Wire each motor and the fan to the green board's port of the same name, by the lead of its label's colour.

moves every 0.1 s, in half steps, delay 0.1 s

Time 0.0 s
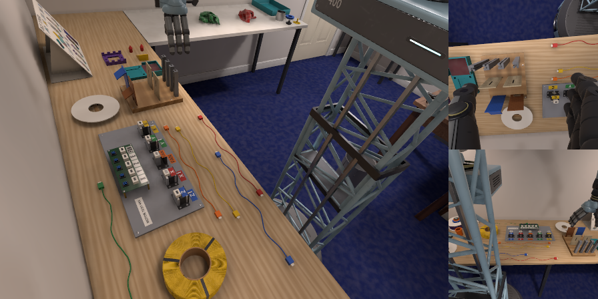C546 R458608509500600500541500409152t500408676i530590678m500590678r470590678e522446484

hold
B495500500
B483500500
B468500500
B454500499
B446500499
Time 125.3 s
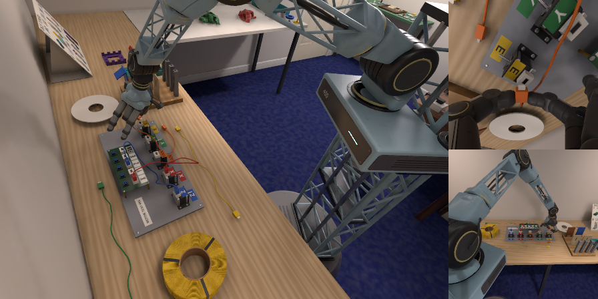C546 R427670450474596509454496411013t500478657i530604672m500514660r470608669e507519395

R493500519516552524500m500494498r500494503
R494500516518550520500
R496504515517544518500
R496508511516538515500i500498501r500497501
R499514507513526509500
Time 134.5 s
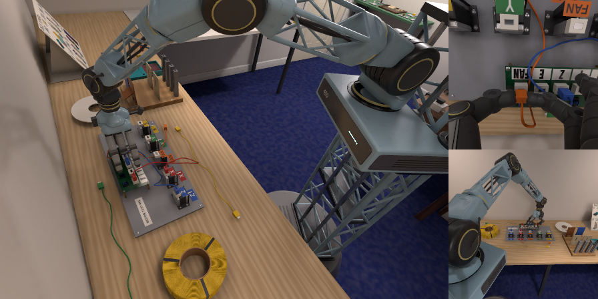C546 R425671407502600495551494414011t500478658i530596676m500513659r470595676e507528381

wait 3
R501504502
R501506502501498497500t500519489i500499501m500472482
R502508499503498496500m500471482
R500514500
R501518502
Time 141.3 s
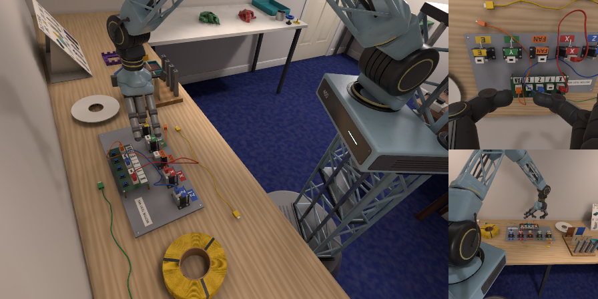C546 R442638415497600492546495411030t500472658i530625657m500526660r470623658e523493384

R497508488489510505500
R496508486488510508500e499490531
R494508487488510508500e500488538
R497508488487512506500e499488540
R494506487487512506500e500490538
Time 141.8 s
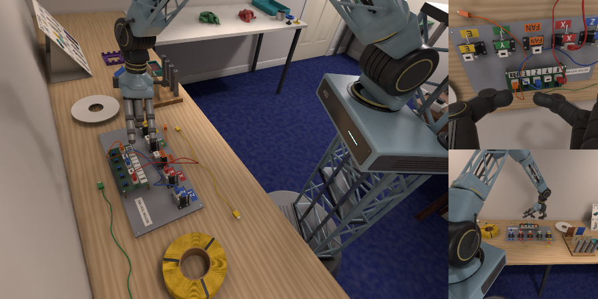C546 R441640412491598484539489409030t500472658i530625657m500526660r470623658e523491389

R493502486486514509500e501488539
R491500486486514509500e502488541
R493500486486516507500e503488543
R491498486486516507500e504490545
R490494487485516510500e506488546
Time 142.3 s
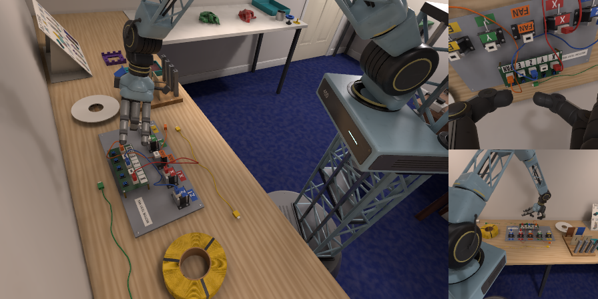C546 R439641408482595475528481406030t500472658i530625657m500526660r470623658e523488399

R490490487485518510500e506486546
R492490488486518509500e507486548
R490488489486520507500e510486549
R491484491486520507500e512486549
R490480494486520507500e513486551
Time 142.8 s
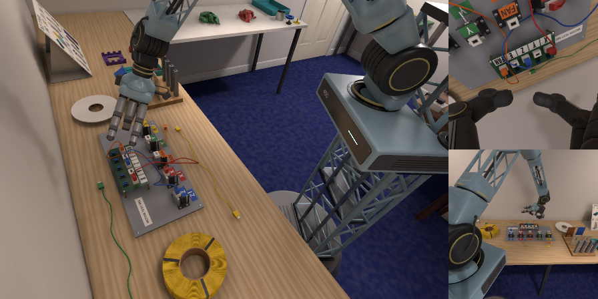C546 R435638404469589467512469406030t500472658i530625657m500526660r470623658e526484413

R490478494487520506500e515484550
R493478494487522506500e517484550
R494474496487522506500e519484551
R495472498486522504500e521484550
R496470500486522504500e521484550
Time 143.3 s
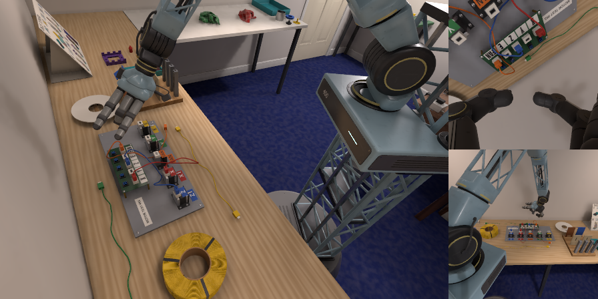C546 R433632403458583464496459409030t500472658i530625657m500526660r470623658e531480425

R498468501488524503500e523482549
R501466502488522503500e528482549
R504464503489522501500e529484548
R506466504489522501500e529484546
R506464504491522500500e529482544
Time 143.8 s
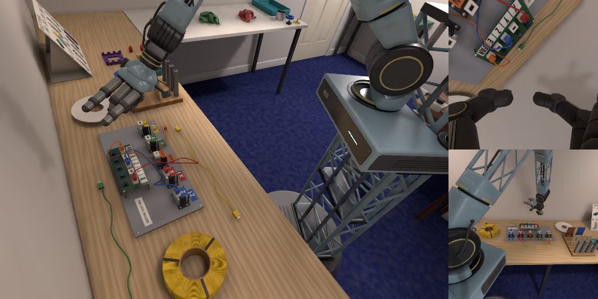C546 R433625403450579466480451415030t500472658i530625657m500526660r470623658e536477435

R510464506491520500500e531484543
R509466509493518499500e531486543
R510470515497514499500e529488544
R508476523505510497500e527492543
R506484532513504498500e523498544
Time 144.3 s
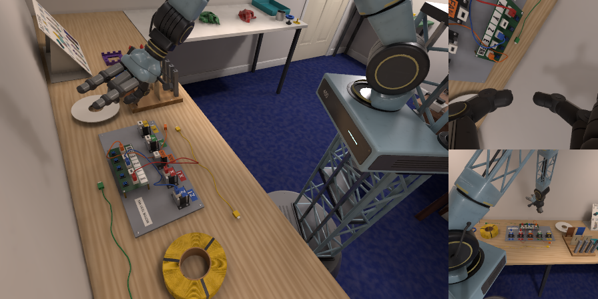C546 R435616405444578470466446423030t500472658i530625657m500526660r470623658e544472445

R504496540520496500500e516506543
R502506546524490500500e507512539
R501512548528484498500e504516536
R499514549529482495500e498518534
R497518546526480494500e495520527
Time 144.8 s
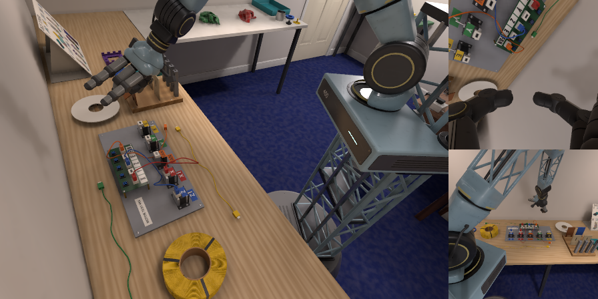C546 R436615416446582482469461413030t500472658i530625657m500526660r470623658e548474456

R498520543526478494500
R500520542526478494500
R502518541523478493500e493518523
R502518541523478492500e492518521
R503518539522478490500e492520521
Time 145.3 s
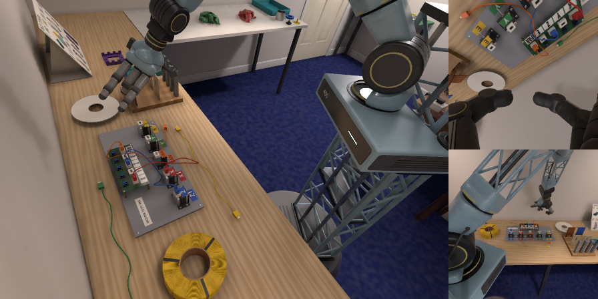C546 R436620428453588492485483403030t500472658i530625657m500526660r470623658e547479463

R506518537520478491500e494520520
R509516538517476490500e497518521
R510516535517476490500e497518521
R509516533516476488500e496520520
R510516531515478489500
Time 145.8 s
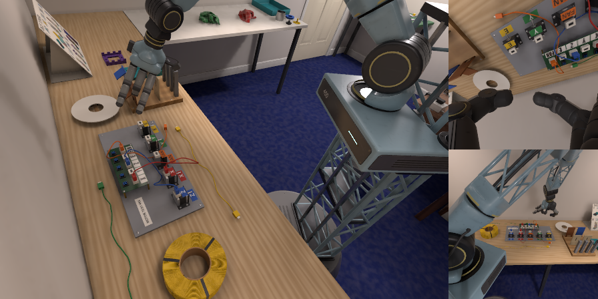C546 R438624438462593499506501400030t500472658i530625657m500526660r470623658e546484469

R512514530512478488500
R514512529512476488500
R513512527511476486500e497516517
R514512524509478487500
R515510522507478488500
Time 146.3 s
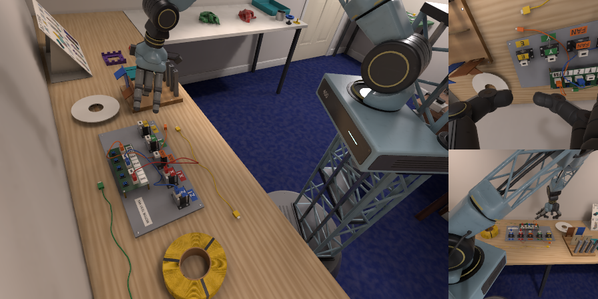C546 R441628445473596503528511405030t500472658i530625657m500526660r470623658e545489474

R515510522506480488500
R515510522506480488500
R514508520506480488500
R515506517504480489500e499512512
R514506516504480489500e498512510
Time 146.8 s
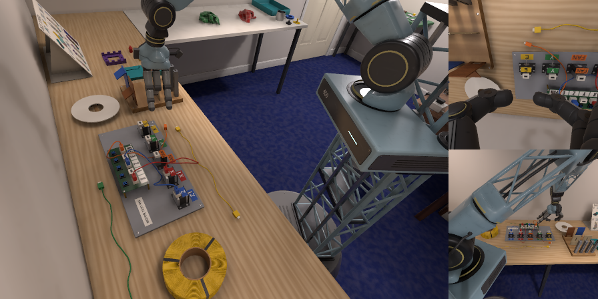C546 R445631451483598504547512413030t500472658i530625657m500526660r470623658e545494479

R513506514502482490500e498514510
R512506512501484488500e499514512
R513504514500484491500e499512512
R512504512500484491500
R512504512500486491500
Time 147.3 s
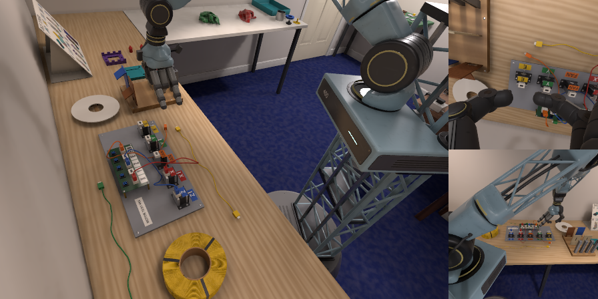C546 R449633455491600503563508423030t500472658i530625657m500526660r470623658e545497483

R511504510500486491500
R511504508499488494500
R510502506499488494500
R507502506500490496500
R507502506500492496500
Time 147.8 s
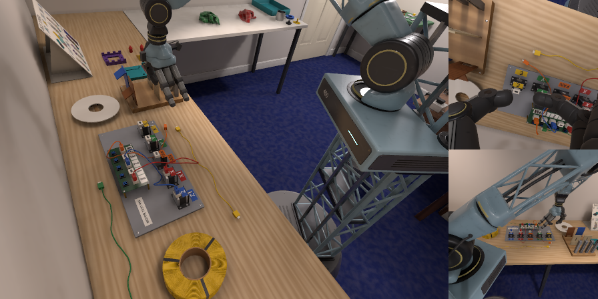C546 R452633457497600502572503430030t500472658i530625657m500526660r470623658e546500485

R507502506498492496500
R504500505498494496500
R504500505498496496500
R503500501499496498500
R503500501
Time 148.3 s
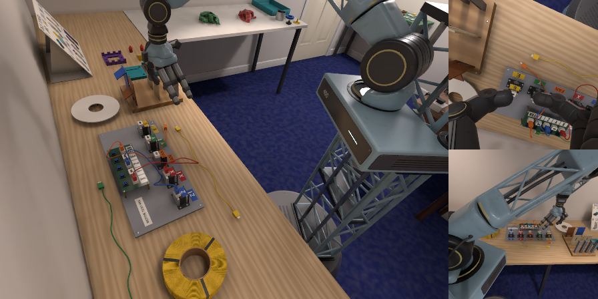C546 R454634458501600501576500435030t500472658i530625657m500526660r470623658e546501487

R502500499500498500500
hold
hold
hold
R500520500t500498500m500503500
R501544502t500495500m500506500
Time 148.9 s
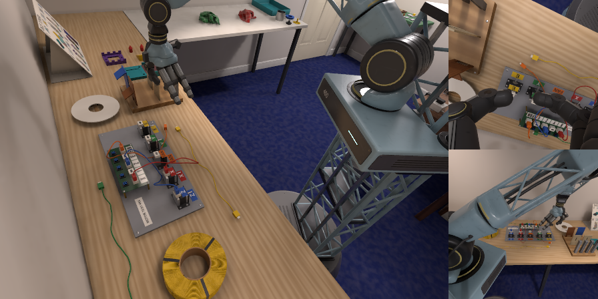C546 R454634458501600501577500436030t500472658i530625657m500526660r470623658e546502487

R501580502m500505500
R503604501
R503618501
R503616501499500503500
R503604501e472566507
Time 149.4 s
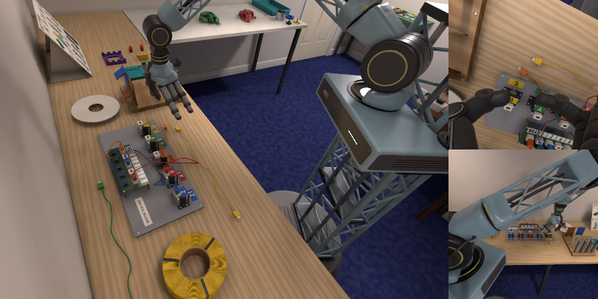C546 R454655459501600501577499436040t500467658i530625657m500531660r470623658e539513488

R503588501
R503562501
R500536500
R500514500
hold
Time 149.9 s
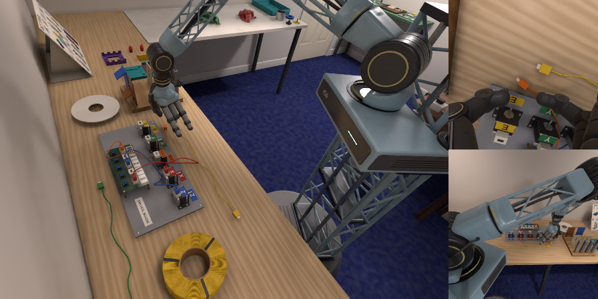C546 R455675459500600500577500436040t500467658i530625657m500531660r470623658e533526489

hold
hold
hold
R506480493500508500500t500504500m500498500
R512456483500520500500t500505500m500495500
R526426466500534500500t500502500m500499500
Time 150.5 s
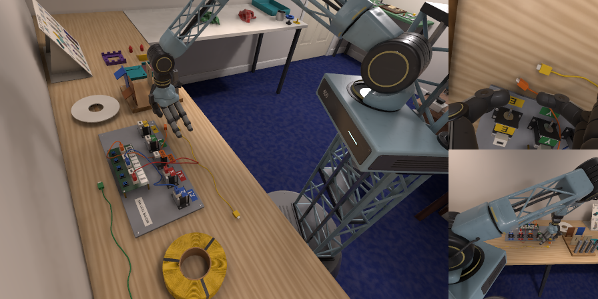C546 R455675459500600500576500435040t500467658i530625657m500531660r470623658e533525488

R540410448500548500500t500505498i500498501m500493497r500499500e522406467
R553412430500556500500t500500499i500500499m500499500r500501499
R566428416500558500500t500500499i500500499m500497499
R575452405499556498500t500505498i500496503m500490497r500501499
R576472400499554498500t500499501i500501500m500500501r500504497
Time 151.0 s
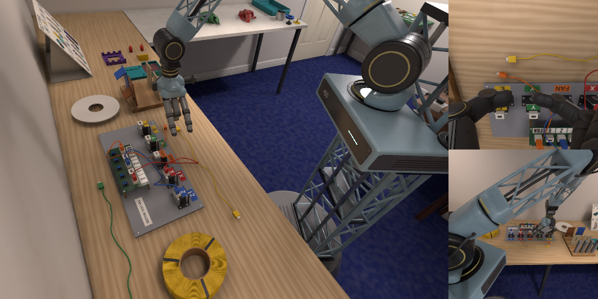C546 R466655444499600500542501409031t500471657i530623657m500526659r470621660e538501477

R580488398499550498500t500504499i500500501m500494498r500501499
R581496395499548498500t500499501i500503498m500505502r500504496e491448411
R579498396499548498500t500499501
R577498401499546498500m500505502r500502498
R573500406499542498500
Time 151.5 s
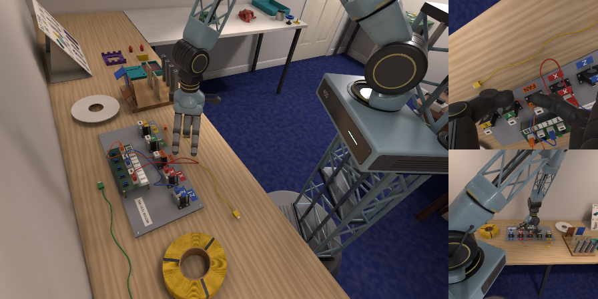C546 R486651417499600500497500400027t500473657i530625657m500523659r470624658e536483453

R570500409499540498500
R564500416499538498500
R561500423500536500500
R560500425500536500500e504482416
R556500427499534498500e507486421
